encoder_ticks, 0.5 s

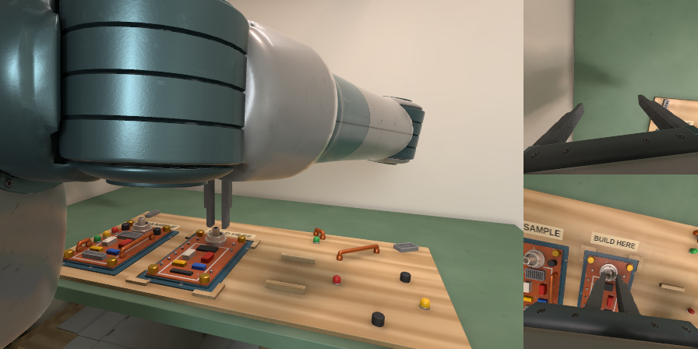R joints 83 35 -81 109 -94 97 80, 571 -145 70, 0 0 -100, -11 -99 0, 23. L joints 93 23 -89 47 -89 93 -152, 805 276 111, 0 0 -100, 8 -100 0, 128. Torso joints 660. Base. Camera -135 -332 328, 97 13 -20, 14 -99 3
2990,2442,1130,3287,976,3149,2954,23,3105,2312,1031,2577,1030,3103,320,128,660,0,0,2048

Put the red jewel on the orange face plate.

2996,2644,1146,3418,1010,3148,2885,31,3103,2312,1031,2577,1030,3101,320,128,662,0,0,2048
